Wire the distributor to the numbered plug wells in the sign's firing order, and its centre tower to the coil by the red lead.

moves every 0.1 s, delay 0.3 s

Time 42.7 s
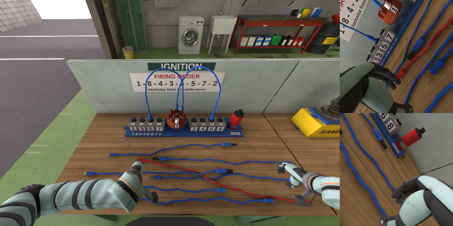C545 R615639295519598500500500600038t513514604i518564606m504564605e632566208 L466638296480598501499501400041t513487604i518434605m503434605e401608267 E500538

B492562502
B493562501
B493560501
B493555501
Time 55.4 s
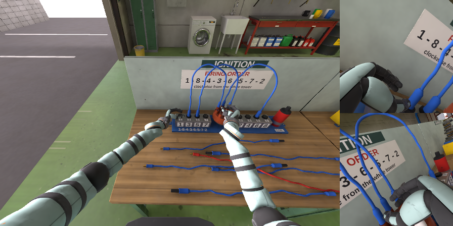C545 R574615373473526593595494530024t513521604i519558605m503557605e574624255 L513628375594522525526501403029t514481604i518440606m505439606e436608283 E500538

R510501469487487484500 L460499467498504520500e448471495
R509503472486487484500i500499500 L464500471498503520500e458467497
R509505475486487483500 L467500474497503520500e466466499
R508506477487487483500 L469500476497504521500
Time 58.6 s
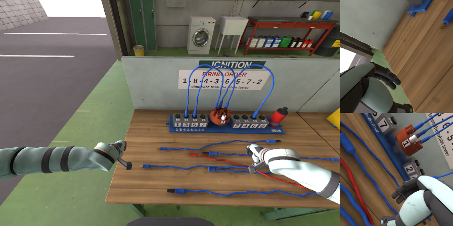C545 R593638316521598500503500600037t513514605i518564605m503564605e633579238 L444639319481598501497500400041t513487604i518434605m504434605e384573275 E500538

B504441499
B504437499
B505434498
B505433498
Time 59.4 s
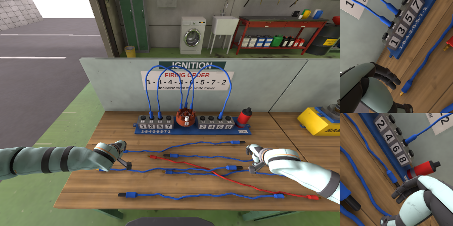C545 R592639316520598500503500600037t513514605i518564605m503564605e631579238 L443638319481598501497500400041t513487604i518434605m504434605e382573275 E500538

B504443498
B504448499
B503454499
B503461499
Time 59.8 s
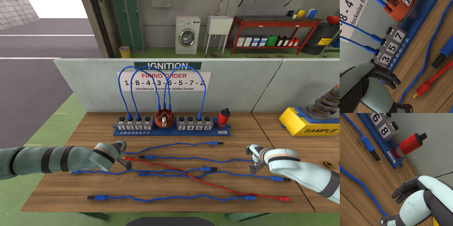C545 R592639316520598500503500600037t513514605i518564605m503564605e630579238 L443638319480598501497500400041t513487604i518434605m504434605e381573275 E500538

B502469499
B502478499
B501486499
hold
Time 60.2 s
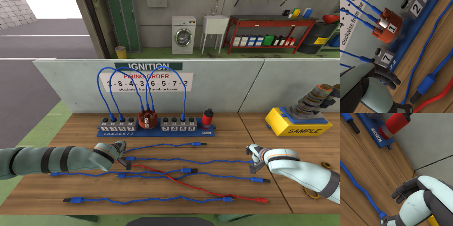C545 R591639316520598500503500600037t513514605i518564605m503564605e629579238 L442638319480598501497500400041t513487604i518434605m504434605e380573275 E500538

hold
hold
hold
hold
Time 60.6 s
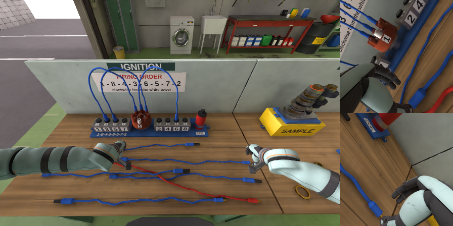C545 R591639316520598500503500600037t513514605i518564605m503564605e629579238 L442638319480598501497500400041t513487604i518434605m504434605e380573274 E500538

hold
hold
hold
hold
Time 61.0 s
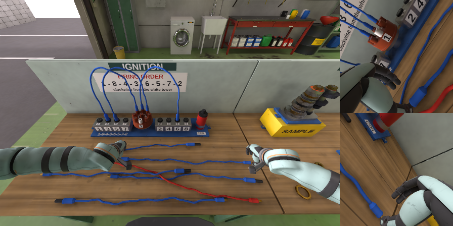C545 R592639316520598500503500600037t513514605i518564605m503564605e631579238 L443638319481598501497500400041t513487604i518434605m504434605e382573275 E500538

R499506500t500505500i500495500m500494500 L499506500t500495500i500505500m500505500
R499513501 L498514500
R499517501t500505500i500494500 L498517500i500505500
R499518501500499500500t500504500i500494500m500494500 L498518501500499500500t500496500i500505500m500505500
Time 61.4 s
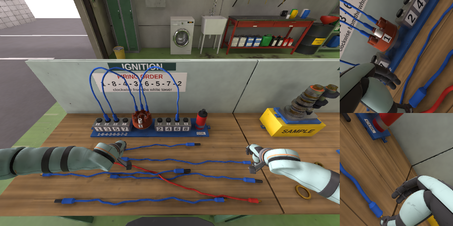C545 R592639316520598500503500600037t513514605i518564605m503564605e631579238 L443638319481598501497500400041t513487604i518434605m504434605e382573275 E500538

R499516501t499504500i500494500m500494500 L499516500t500497500i500505500
R499513500t499504500i500494500m500494500 L500513499t500497500i500505500m500504500
R500508499t500505500i500494500m500494500 L499509499t500497500i500505500m500505500
R500504499t500505500i500494500m500494500 L500505499t500496500i500505500
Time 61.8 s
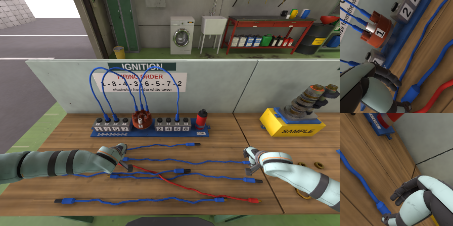C545 R592646317520598499502500600026t513519605i518558606m503558606e629585238 L442646320480598500498500400030t513483604i518440605m504439605e383577274 E500538

R499501499t500505500i500494500m500494500 Li500505500m500505500
Rt500505500i500494500m500500499 Lt500496500i500505500m500505500
Rt500503499i500497499m500498499 Lt500496500i500505500m500505500
R500500498t501510497i499494497m500496498 L499499499t500501500i500501500m500505500
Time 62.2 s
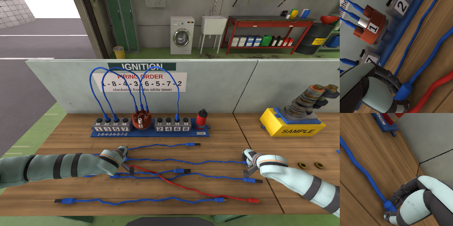C545 R591651317520598500502500600014t513524605i518551606m503550606e627588237 L442651320481598500498500400021t513479604i518446605m504445605e384580274 E500538

Rt502515495i499490496m500493498 Lt500498499i500503499m500500499
R500499499500500501500t502517494i499488495m501493497 L499498499t500491498i500506498m500501499
R499492501500501504500t502517494 L499493500502498497500t501484495i499509496m500502498
R499484502501502508500 L499486502505494493500t501483495i499510496m500504498
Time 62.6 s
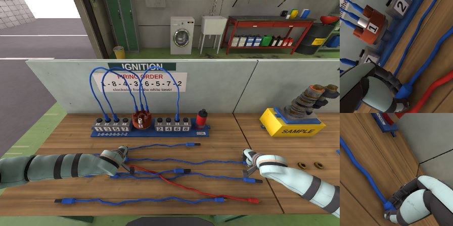C545 R591651317520598500502500600011t513525605i518549606m503549606e627588237 L442651320481598501498500400015t513477605i518449606m504449606e384580274 E500538

R498475505501503513500t501514496i499490497m500494498 L498479503508490489500i499511496m500505498e491493492
R497468507501503517500t501512496i499492497m500495498 L497474504510488486500e489491490
R494466508502503520500 L497473505511486484500t502487496e489493488
R491468509502504520500t501514496i500490496 L496474506511485484500
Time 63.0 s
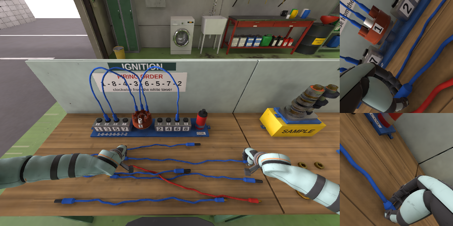C545 R591648317514599500504499600010t513526604i518548605m504548605e628585237 L442648320486599503503504400012t513474604i517451605m504449605e382579272 E500538

R489470510502504521500t501516495 L496475506512486484500
R488471511502504521500t501513496i500492497 L496476507512486483500
R486472511501504520500t501514496i499491497 L497477507512485483500
R484473511501504521500i499492497 L497478507512485483500
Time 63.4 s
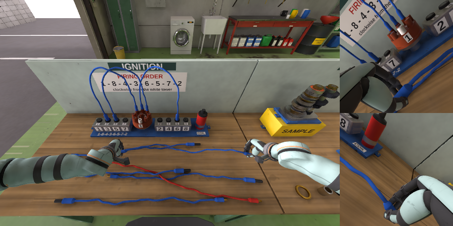C545 R587634321485599502509499600010t513526604i517548606m504548605e632575237 L441637324506598518526516405010t513474604i517452605m504451604e378576267 E500538

R484475511502504521500t501515495i499490496 L497480507512486483500e499514487
R482477510502504521500t501517495i499489496m500494498 L497481507512486483500e502524483
R480479510502504521500t501517494 L497482507512485483500e506532480
R479481509502504520500 L496484506512485484500e511537480
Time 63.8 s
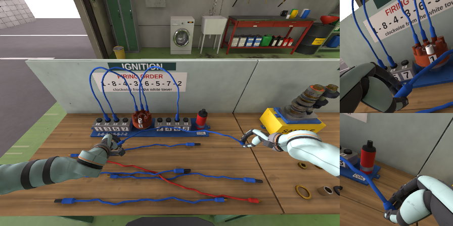C545 R580622327455589505516502599010t513526604i518548606m504548605e633570238 L440627328525589539552522417010t513474604i517452605m504451604e375577262 E500538

R478483509502504520500m500494497 L496486506512485484500e516541479
R476485509502504521500 L497488506512485483500e522544479
R473486510502504521500 L497489506513485483500e527543480
R470487510502504521500 L497490507513485484500e533542481
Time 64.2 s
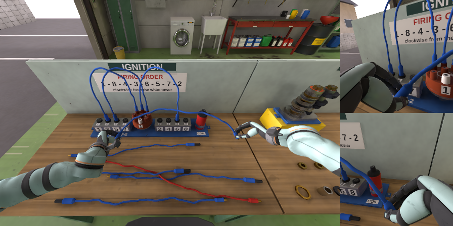C545 R571613332430570511521505598010t513526604i517548606m503548606e632575239 L439619332534572560574519435010t513474604i517452605m504451604e377590253 E500538

R462488511502504520500 L497490508512486484500e537539484
R454489513502504518500 L496491509511487485500e538533489
R447492515501503513500 L495494510508490489500e530522496
R443494516501502508500 L495495511505494494500e518511501
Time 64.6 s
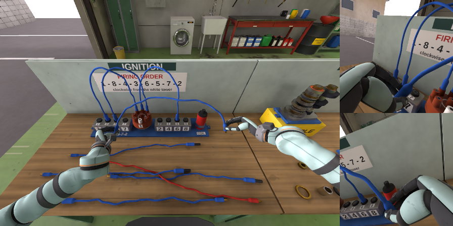C545 R558606337412544517524510596009t513526604i517548606m503548605e627587242 L438613336534550580590508457010t513474604i517452605m504451604e389609244 E500538

R441496516 L494497511503497497500e510505504
R441498516500500501500 L494498511501499499500e506502505
R441499516 L495498511e505501506
R442500517 L495499511e504501506
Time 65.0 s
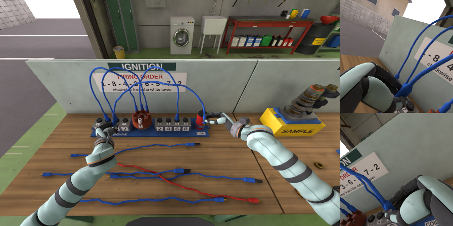C545 R535602344406524522526514596009t513526604i517549606m503548605e609607252 L435610341528534590596496471010t513474604i517452605m504451604e401619242 E500538

R444503521 L494501513e506502505
R447505525 L494503515e510504505
R452508530501501499500 L494506519501500500500e514505506
R456511532503501499500e461488527 L496508523503500500500e518507509
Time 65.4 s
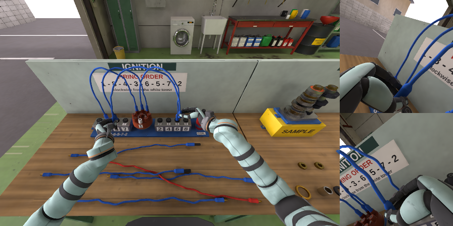C545 R509602352405523522525515596009t513526604i517549606m503548605e586616265 L433610347528534590596496472010t513474604i517452605m504451604e404620244 E500538

R460510526506501499500e468486523 L502507528506500500500e523507512
R464509518508501500500 L507507532508500500500e528506516
R471506511509500500500 L509505529509500500500e527504516
R478505506508500499500 L508503522508500500500e523502513
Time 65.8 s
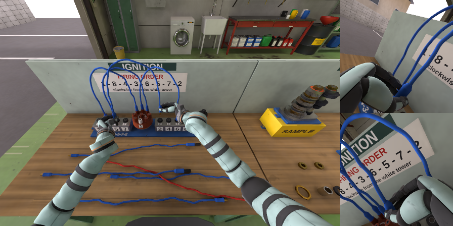C545 R484606366405523523526512596009t513526604i517549606m503548605e563612279 L431614357528531591596496472010t513474604i517452605m504451604e413623248 E500538

R489502502 L505500511e513501508
Rt499511497i500491497m500496499 Le504500503
hold
L501498499
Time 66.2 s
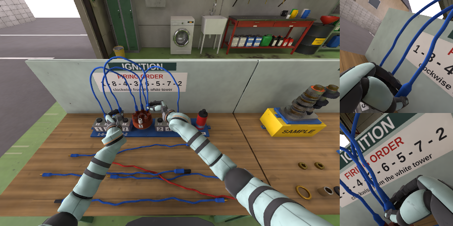C545 R472609371405520525525501597009t513526604i517549606m503548605e554610281 L433616369528521594596499472010t513474604i517452605m504451604e421624253 E500538

Rm501495498
R501499500
L502498499
hold
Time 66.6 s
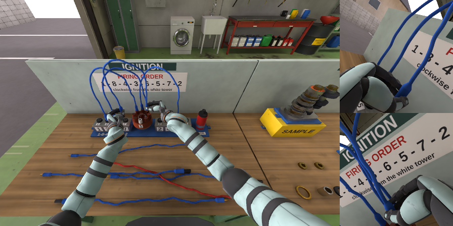C545 R471609371405520525526500597010t512525605i518548606m503548606e553610281 L434616370528520594596499472010t513474604i517452605m504451604e422624254 E500538

L502498499
hold
hold
Rt501513496i500493497
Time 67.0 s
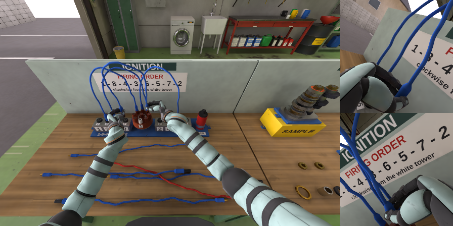C545 R471609371405520525526500597010t512525605i518548606m504548606e553610281 L434616370528520594596499472010t513474604i517452605m503451604e423624254 E500538

hold
hold
R501500499500500499500 L500500499500500501500
R502503500500500497500 L499503499e504501499
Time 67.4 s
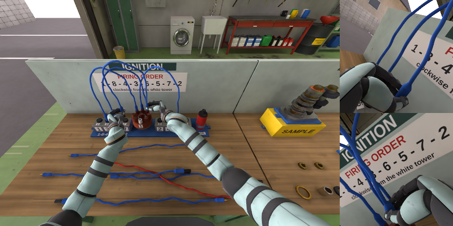C545 R471609371405520525526500597010t512525605i518548606m504548606e553610281 L434617370528520594596499472010t513474604i517452605m503451604e423624254 E500538

R502504500500500497500 L499506499e507503498
R502505500499500497500 L500506499500500501500e507503498
R502506500 L500506499e506502499
R501506499t502513496m500495497 L500506499
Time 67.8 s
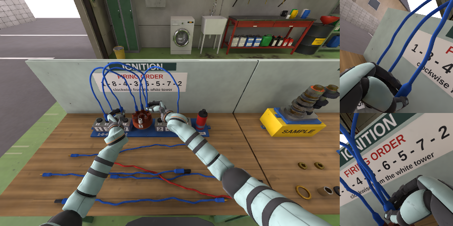C545 R471610371406523525526500597010t512525604i518548605m504548606e553610281 L434618370528520594596500472010t513474604i517451605m503451604e424625253 E500538

R500506498 L501508499
R500506499 L501509499
R501504499 L501507499
hold
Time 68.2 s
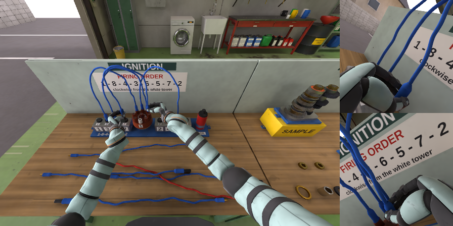C545 R472613371406525525526500597010t512526604i518548605m504548606e553610281 L434621370527521594596501472012t513475604i517451605m503450605e426625252 E500538

Ri499492497
Rt501515496i499491497m500494498
Rt502517495i499489496m500493497
R500502498t503529487i498481491m501489494 L501500499t503472487i499519491m500509496
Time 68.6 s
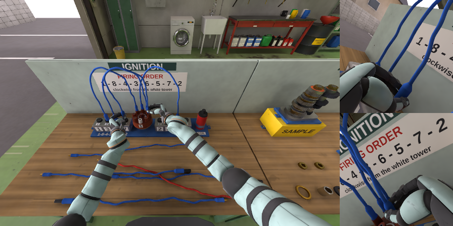C545 R472615372406525525526500597010t513526604i519548605m503549606e553610281 L434625370527520594596501472013t513475604i517450605m503450605e426626252 E500538

R500506498501500499500t506541474i497471483m501483490 L501504499t506459475i499528484m501514493
R500508498t506543471i497470481m501482490 L501505499t507457473i498530482m501515493
R499510498i497469480m500481489 L501506499t506457472i497531481m501516492
R499509499 L501506500t506458473m499517492
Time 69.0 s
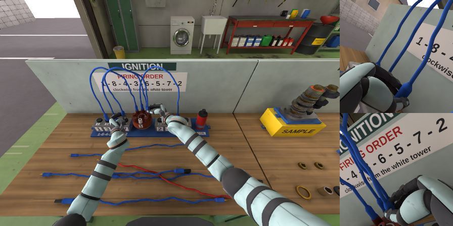C545 R471616371406525525526500597009t514527604i518548606m504548606e552611281 L434625370527520594596501472012t513475604i518451605m503450605e427626252 E500538

R500507499500500499500i497468480 L501505500500500499500m498517491
Lm495518491
hold
L500504500
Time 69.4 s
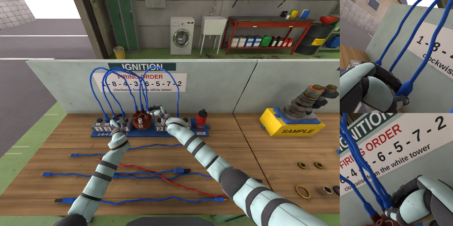C545 R471618372406524525526498597008t514528604i519548606m504549606e551611281 L434627370527520594596501472011t515474604i519450605m509449605e427626252 E500538

hold
R499507500
R499510500498500499500
R499511499
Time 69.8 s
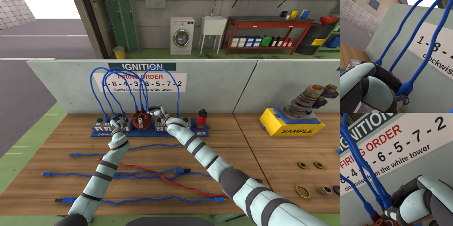C545 R471618372406524525526497597008t515529604i519549606m504549606e551611281 L434627371527519594596501472011t515474604i519450605m508449605e427626253 E500538

R499512499
R499512499 L500505500
R499512499497500498500 L500506500
L500509500
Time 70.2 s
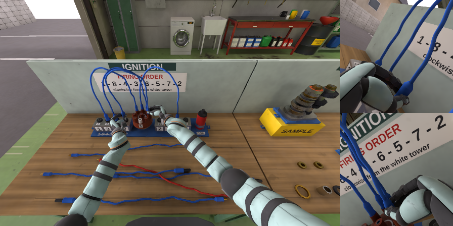C545 R471618372406524525526498597008t516529604i519549606m504549606e551611282 L434627371527519594596501472011t515473604i519450605m508449605e427626253 E500538

R499509499 L501510501m496519490
R499507499 L501511500
R499503500 L502515500m497517491
R499501500 L502517500e499500499
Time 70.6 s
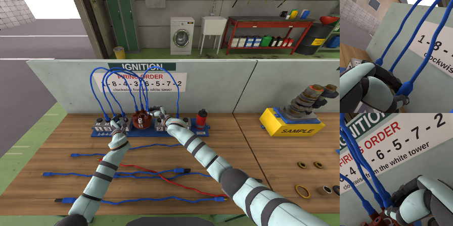C545 R471619372406525525525499597008t515529604i519549606m504549606e551611282 L434628371527519594596501472011t515473604i519450606m508449605e427626253 E500538

R499499500 L502514500
R499498500 L502509499
Rt507542471i497468480m500481489 L503509499
R499499500500500500500 L503506499
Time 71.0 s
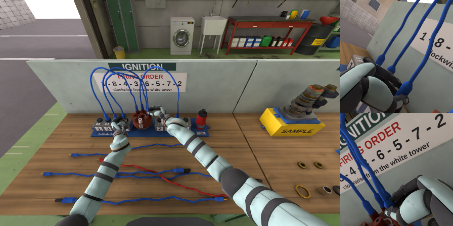C545 R471619372407526525526499597008t514529604i518549606m504549606e552611281 L434631371527518594596501472011t515473604i519450606m500449605e427626252 E500538

R500498500 L502502499
R500497500 L501499499
R500496500 L501496499
L501496498
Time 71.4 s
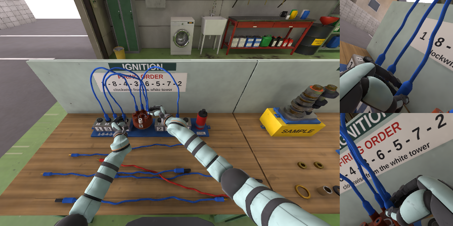C545 R471619372407526525526499597008t513529604i518549606m504549606e552611281 L434631371527519594596501472011t515473604i519449606m500449605e427626252 E500538

hold
hold
hold
hold
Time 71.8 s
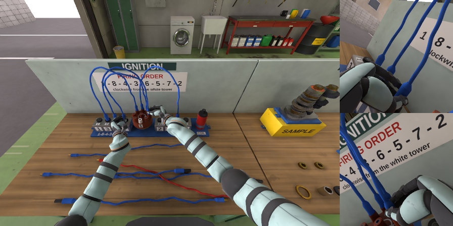C545 R471618371407526525526499597008t513528604i518548606m504549606e552611280 L434631370527520594596501472011t513473604i518450606m500449605e427626251 E500538

R500497499t505533483i498477488m500487493 Lt505468484i498524488m504512494
R500498499t501511497i499493498m500496499 L501499498t501490497i499507498m501504499
R501498499t500499500i500501500m500501500 Lt500501500i500499500m499500500
R503498498t500499500i500501500 L500498496t500501500i500499500m499499500
R511496496t500499499i500502499m500502499 L498496488t500502499i500499499m499499499
R520493494t500499499i500502499m500502499 L495493479t500502499i500499499m500498499
